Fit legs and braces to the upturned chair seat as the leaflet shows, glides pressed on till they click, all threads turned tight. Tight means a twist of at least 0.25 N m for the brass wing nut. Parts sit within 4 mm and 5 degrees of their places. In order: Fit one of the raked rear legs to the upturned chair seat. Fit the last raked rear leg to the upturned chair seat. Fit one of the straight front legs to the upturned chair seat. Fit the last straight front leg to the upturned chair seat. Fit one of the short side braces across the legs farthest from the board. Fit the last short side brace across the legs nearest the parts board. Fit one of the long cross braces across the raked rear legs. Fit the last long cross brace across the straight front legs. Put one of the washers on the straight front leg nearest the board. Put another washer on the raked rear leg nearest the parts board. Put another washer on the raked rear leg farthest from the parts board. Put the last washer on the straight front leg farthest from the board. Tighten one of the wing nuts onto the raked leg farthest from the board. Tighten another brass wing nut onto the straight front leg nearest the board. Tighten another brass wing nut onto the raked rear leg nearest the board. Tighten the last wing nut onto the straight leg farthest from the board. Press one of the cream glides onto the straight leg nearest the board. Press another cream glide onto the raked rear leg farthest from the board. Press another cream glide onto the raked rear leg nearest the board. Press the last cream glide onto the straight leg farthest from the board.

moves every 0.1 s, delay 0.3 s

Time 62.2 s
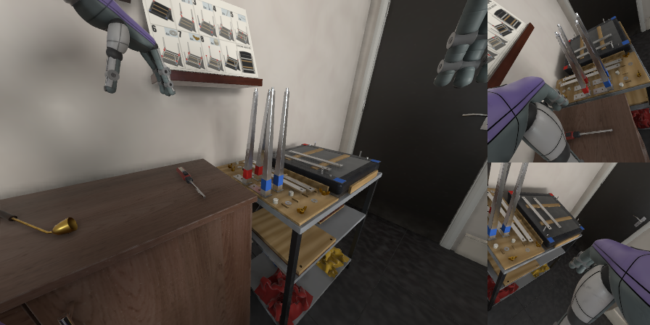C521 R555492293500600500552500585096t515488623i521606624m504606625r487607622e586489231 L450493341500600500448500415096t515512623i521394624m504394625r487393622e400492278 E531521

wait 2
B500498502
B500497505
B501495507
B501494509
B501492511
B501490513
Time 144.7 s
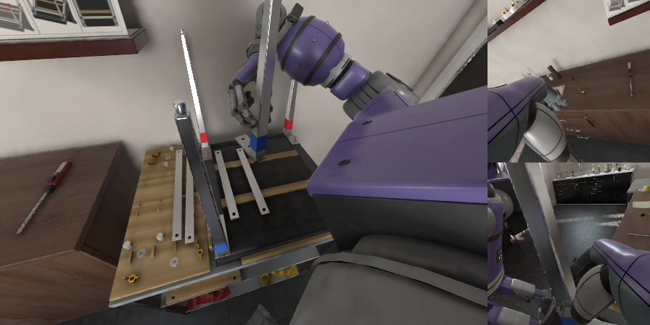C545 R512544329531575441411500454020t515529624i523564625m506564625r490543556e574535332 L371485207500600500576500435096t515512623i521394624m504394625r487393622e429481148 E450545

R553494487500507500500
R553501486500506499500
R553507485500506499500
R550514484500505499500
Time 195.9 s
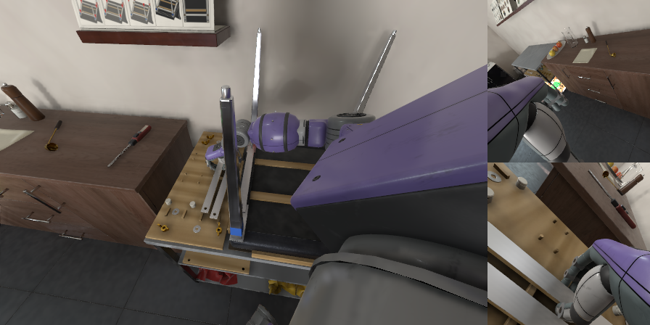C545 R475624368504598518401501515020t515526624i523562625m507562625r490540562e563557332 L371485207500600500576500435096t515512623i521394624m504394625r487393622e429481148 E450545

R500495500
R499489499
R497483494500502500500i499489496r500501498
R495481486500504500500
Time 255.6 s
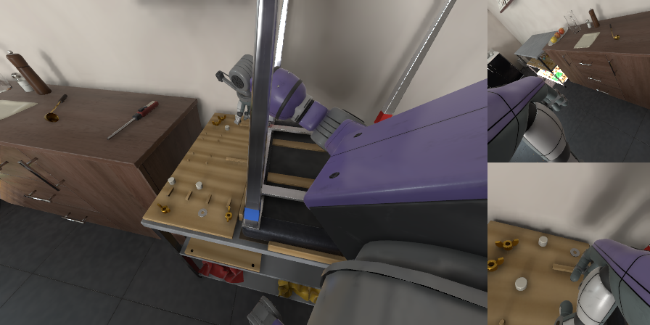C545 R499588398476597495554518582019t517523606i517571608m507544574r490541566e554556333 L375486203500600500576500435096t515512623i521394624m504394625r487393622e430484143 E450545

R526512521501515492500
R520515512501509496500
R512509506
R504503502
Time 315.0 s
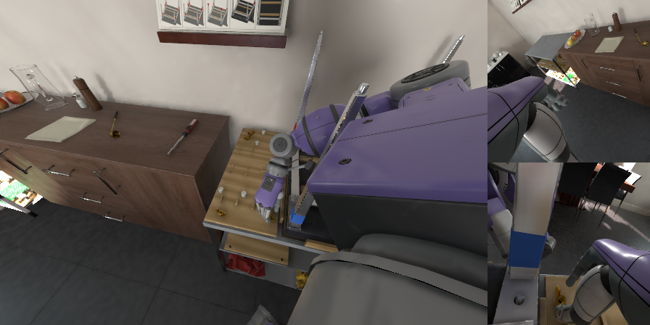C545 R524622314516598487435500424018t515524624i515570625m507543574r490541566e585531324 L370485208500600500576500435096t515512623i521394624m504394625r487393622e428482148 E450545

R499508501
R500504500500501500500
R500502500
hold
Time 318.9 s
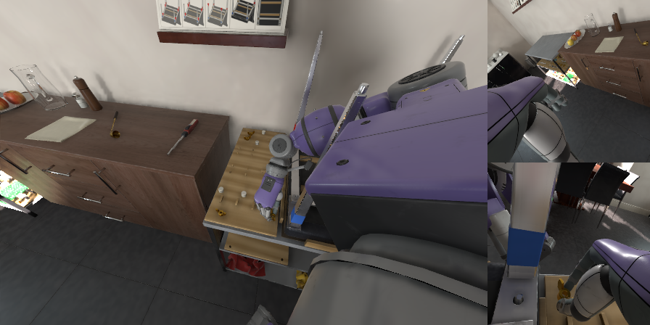C545 R523621314516598486434500425005t515532624i515561625m507544566r490542559e585531325 L370485208500600500576500435096t515512623i521394624m504394625r487393622e428482148 E450545

R482466538503524501500e509494493
R485469540504526501500e510496492
R490473539505527501500t501505499
R495478537505528501500
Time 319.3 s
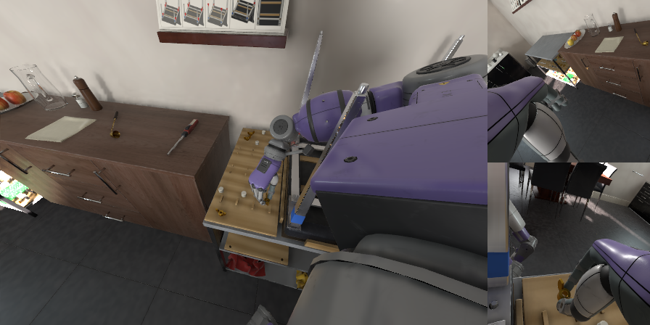C545 R518609324512598485421500438005t515532624i515561625m507544566r490542559e588528323 L370485208500600500576500435096t515512623i521394624m504394625r487393622e428482148 E450545

R499483534505529500500
R504487533505529499500t501507498i501494498m500501499r500501499
R508490530505528499500t501505499i501495499
R511493527505528499500t501507498i501494498
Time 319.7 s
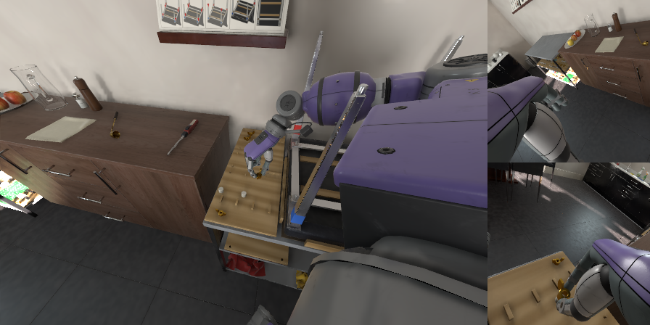C545 R513598340506599487404502473005t515532624i515561625m507544566r490542559e591526319 L370485208500600500576500435096t515512623i521394624m504394625r487393622e428482148 E450545

R514495526504529498500t501505499i501495499m500500499r500500499
R517497523503528498500t501507498i501494498
R520499521503528498500t501508498i501493498m500500499r500500499
R524501520503529498500t501506498i501494498m500500499e508491488
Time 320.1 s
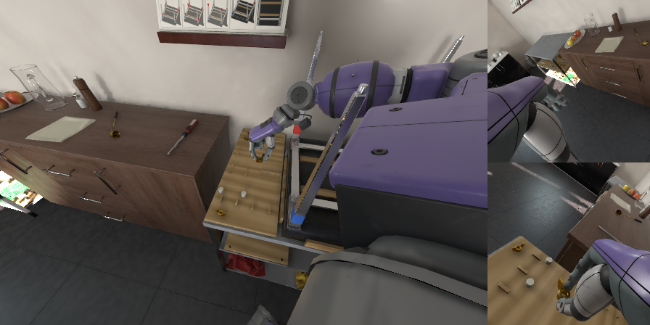C545 R516594353503600492401504514005t516532624i516561625m507545565r490543558e595522314 L370485208500600500576500435096t515512623i521394624m504394625r487393622e428482148 E450545

R527502518502529499500t500505499i500495499e506491489
R529503517501529499500t500506498i500494498e505490490
R531504515501528499500t500505499i500495499e504491491
R534505514500529499500t501506498i501494498e506494490
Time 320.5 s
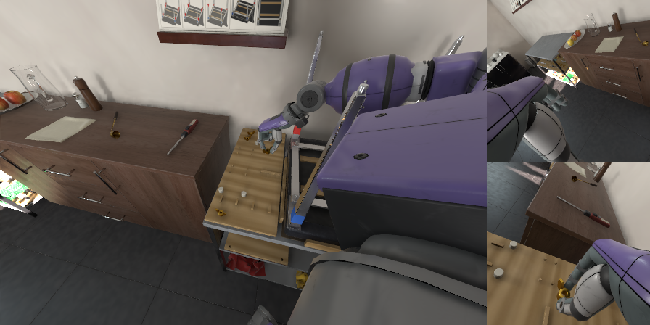C545 R524593362504600495415506553005t516533624i516561625m507545564r490542557e598517310 L370485208500600500576500435096t515512623i521394624m504394625r487393622e428482148 E450545

R536505512500529500500t501508498i501493498
R538505510500529500500t501506498i501494498
R540506509500529500500t501505499i501495499
R541506507500528501500
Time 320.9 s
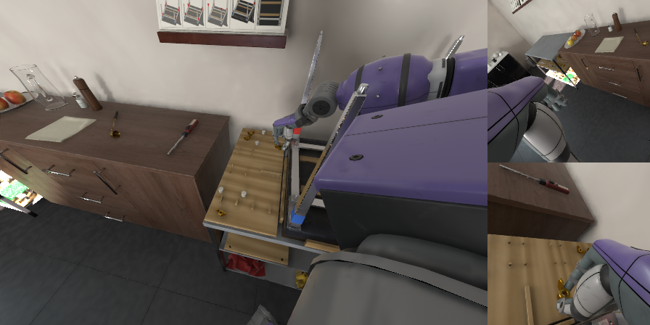C545 R537595369503600494444506583005t516532624i515561625m507545564r490542557e600514306 L370485208500600500576500435096t515512623i521394624m504394625r487393622e428482148 E450545

R544506506500529502500t500504499i500496499m500500501
R546505504501529502500r500500501e508503486
R547505503501529502500m499500502
R549505502501529502500t500505499i501494498
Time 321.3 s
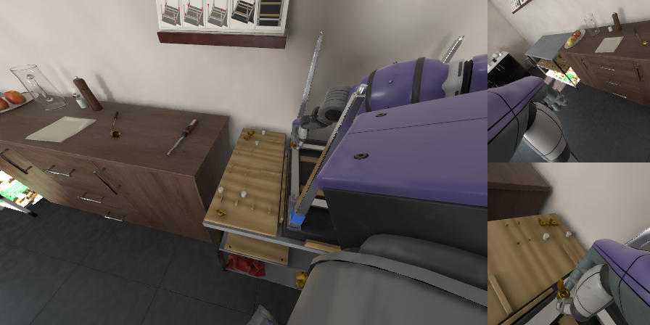C545 R554597372499600494483506598005t516532624i516561625m507545564r490542557e603513301 L370485208500600500576500435096t515512623i521394624m504394625r487393622e428482148 E450545

R551505501502529502500
R553504499502529502500
R555503497503529502500t500506499e507504485
R556502495503529502500r500499501e507505485
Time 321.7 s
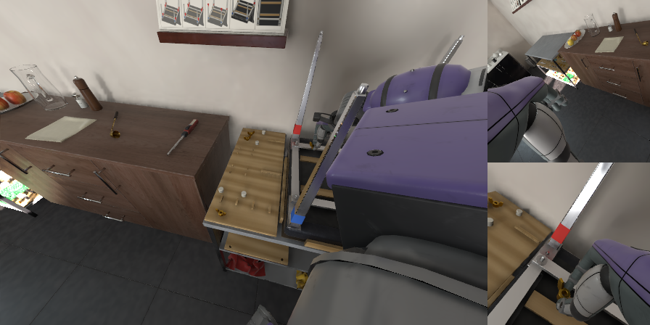C545 R573599374493600496524505597005t516532624i515561625m506544565r490542558e606513296 L370485208500600500576500435096t515512623i521394624m504394625r487393622e428482148 E450545

R556501495503528502500t501507498
R560500493504528502500t501506498
R562499491504528502500
R564497490504528501500t500505499
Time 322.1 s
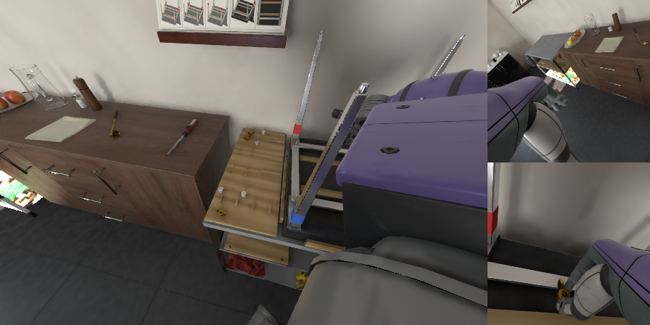C545 R596601373490599504561503579005t516532625i516560625m506544566r490542558e608514290 L370485208500600500576500435096t515512623i521394624m504394625r487393622e428482148 E450545

R564496489504527500500t500506499e504507491
R561495488504525500500t500507498i501493498m500500499r500501499e503506494
R558495488503522500500t501506498i501494498e502506497
R549496489502517499500t501507498i501493498r500501499
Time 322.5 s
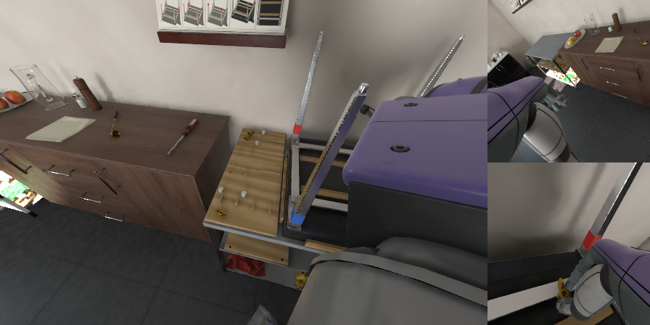C545 R622600370490599513588502548005t516532624i516561625m506545566r490542559e610515286 L370485208500600500576500435096t515512623i521394624m504394625r487393622e428482148 E450545

R538498491501512499500t501506499i501494499
R526502493500507499500t501507498i501493498
R515505496t500505499i500495499
Rm500500501r500499500
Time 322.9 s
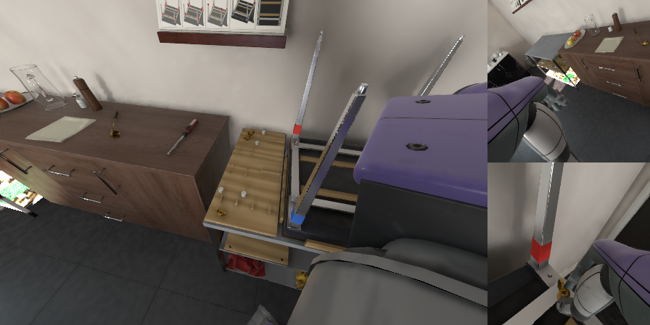C545 R646599365495598520598501518005t516533624i516560625m506545565r490543558e611518284 L370485208500600500576500435096t515512623i521394624m504394625r487393622e428482148 E450545

R502501500r500499501
Ri501494498
R500500500
R499501501
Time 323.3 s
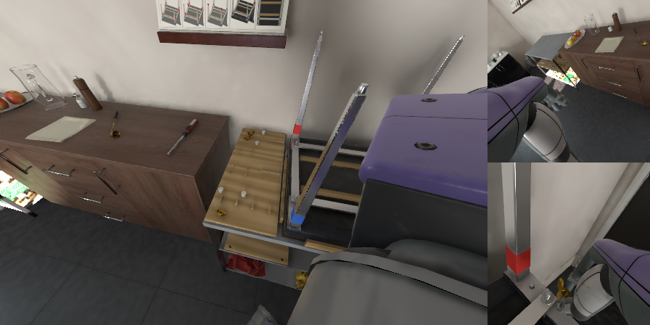C545 R653600363497598520599501512005t516533624i515561625m506544565r490543558e611519285 L370485208500600500576500435096t515512623i521394624m504394625r487393622e428482148 E450545

R500503505
R501504509
R501506510
R501506510
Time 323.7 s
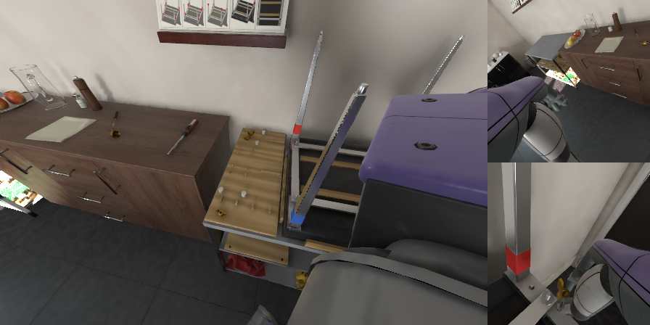C545 R653600363497598520599500512005t516532625i516560625m506544565r490542559e611519285 L370485208500600500576500435096t515512623i521394624m504394625r487393622e428482148 E450545

R501506506
R500505503
hold
hold
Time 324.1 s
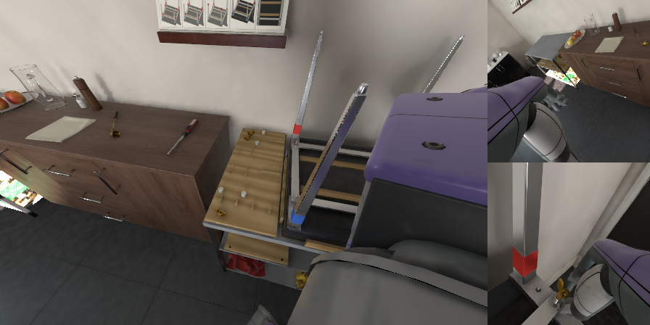C545 R654602367497598520599500512005t516532625i516560625m506544565r490542559e610522289 L370485208500600500576500435096t515512623i521394624m504394625r487393622e428482148 E450545

hold
R500500499
hold
R500501499
R500502499
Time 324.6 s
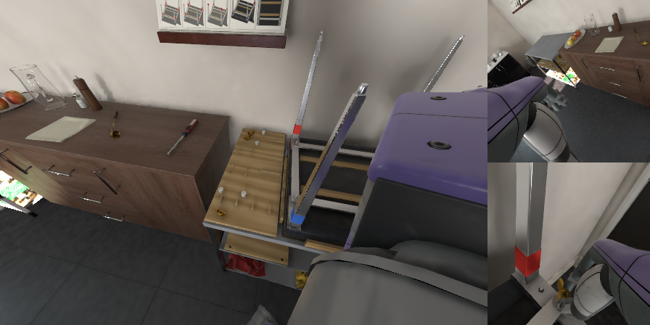C545 R654603368497598520599500512005t516532625i516560625m506544565r490542559e610523290 L370485208500600500576500435096t515512623i521394624m504394625r487393622e428482148 E450545

R500502500
hold
hold
R500501500
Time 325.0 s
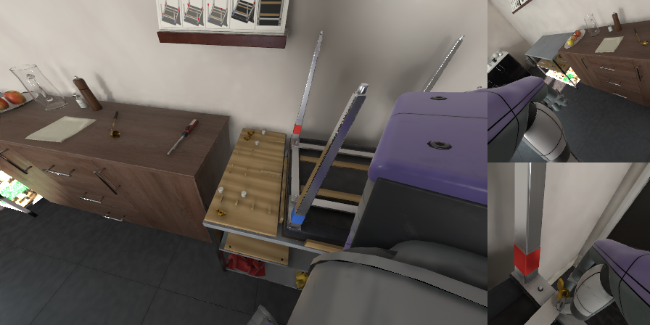C545 R654604367497598520599500512005t516532625i516560625m506544565r490542559e610523290 L370485208500600500576500435096t515512623i521394624m504394625r487393622e428482148 E450545

hold
R500502500
R500502500
R500503500
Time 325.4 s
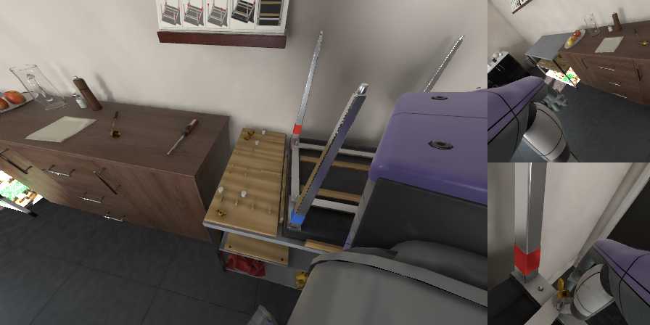C545 R654604367497598520599500512005t516532625i516560625m506544565r490542559e610523290 L370485208500600500576500435096t515512623i521394624m504394625r487393622e428482148 E450545

R500503500
R500504500
R500504500
R500504500
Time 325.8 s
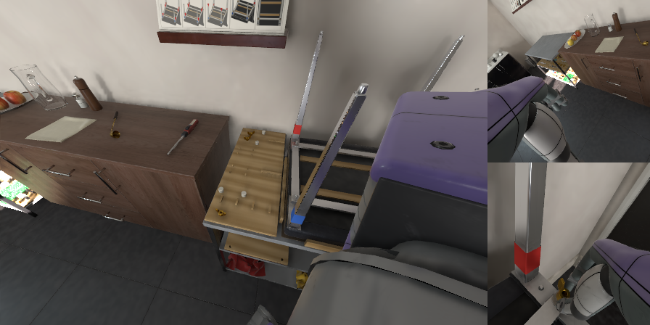C545 R654605367497598521599500512005t516532625i516560625m506544565r490542559e610523290 L370485208500600500576500435096t515512623i521394624m504394625r487393622e428482148 E450545

R500503500
R500502500t501506498
R500500500t502507498i501494499
Rt501507498r500500499
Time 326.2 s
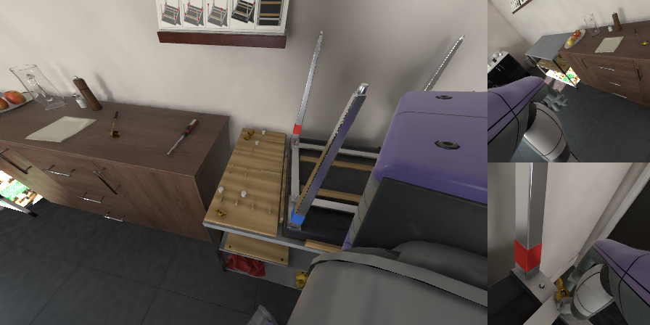C545 R654607367497598521599500512004t516533624i516560625m506544565r490542559e609524291 L370485208500600500576500435096t515512623i521394624m504394625r487393622e428482148 E450545

Ri501494498m500500499
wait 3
R500496503498500500500t500503499i500497499
R500492505495500499500t501500500i500500501
R500493505493501499500t500499500i500501500
R500496503493500499500t501499500i500502500
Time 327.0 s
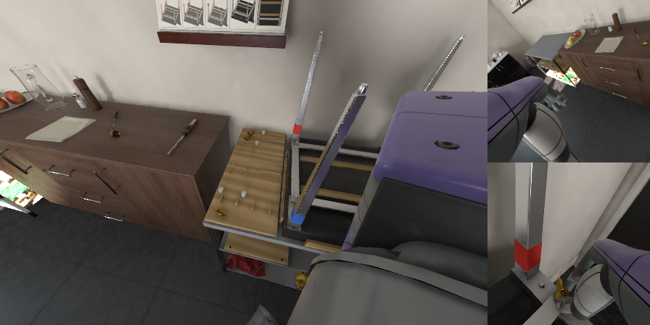C545 R654607367497598520599500512004t516533624i516560625m506544565r490542558e609524291 L370485208500600500576500435096t515512623i521394624m504394625r487393622e428482148 E450545

R500500500493500499500t500498500
R499500496493500499500t500495500i500505500m500500502r500499502
R495500493493500499500t500490500i500510500m500499505r500499505
R491500490493500499500t500486500i499515500m500500504r500499506
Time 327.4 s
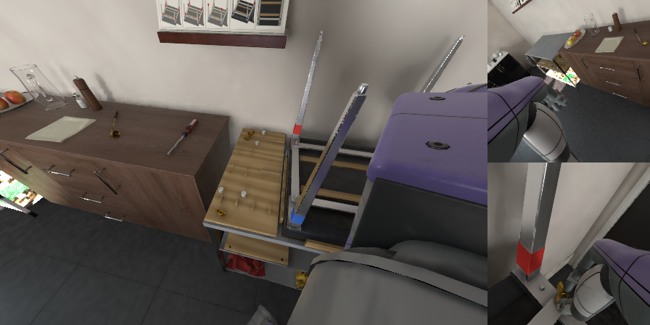C545 R654605368498599512599500512006t516531624i516561625m506544564r490542558e608524295 L370485208500600500576500435096t515512623i521394624m504394625r487393622e428482148 E450545

R485501489t500484500i499517500m500501504r500499505
R481500490m500500505r500500503
R479500495r500500502
R479500500m500499503
